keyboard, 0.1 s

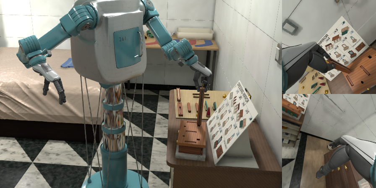R -344 499 1195, 0 100 1, 77 1 -63, 96, tips 15 -12 123, 21 106 124, 4 106 125. L 303 555 1440, 1 100 0, -98 1 19, 7, tips 16 -31 124, 16 -61 125, 7 -45 63. Base. Camera 832, 1 38 93, 100 -1 0

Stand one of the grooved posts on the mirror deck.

L> x7
